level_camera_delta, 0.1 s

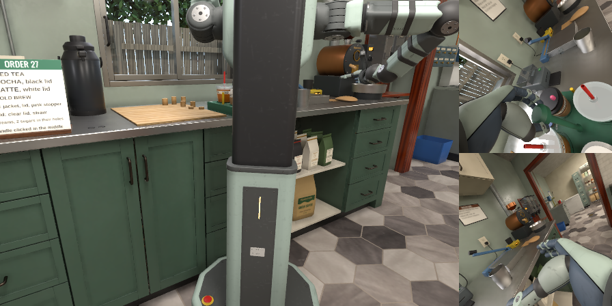R 540 39 1262, -53 18 83, 84 0 54, 81, tips 13 -16 101, 18 94 102, 3 95 103, -11 95 99. L 63 -18 1432, 3 100 1, -19 2 -98, 28, tips 9 -18 104, 23 -58 105, 7 -60 105, -9 -36 47. Base. Camera 1131, 0 30 95, 100 -1 0

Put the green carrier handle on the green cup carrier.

R500500500500500500499t500500500i500501499m500500500r500500500 L500509500500500500485t512449469i493527488m497528486r500500500 B500500500
